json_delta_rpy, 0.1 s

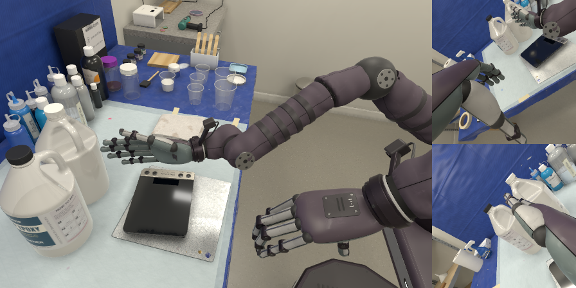R 867 73 257, 42 90 -7, 90 -43 -6, 32, tips 61 118 82, 27 159 110, 4 171 116, -18 161 111, -42 138 94. L 521 183 308, 0 0 -100, -100 0 0, 114, tips 15 24 137, 21 -109 141, 4 -109 141, -13 -110 136, -28 -111 118. Camera 657 429 713, 8 -74 -67, -98 -17 8

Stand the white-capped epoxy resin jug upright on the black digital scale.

{"right": {"little": {"little_x": -0.2, "little_y": -1.0, "little_z": 0.6}}}
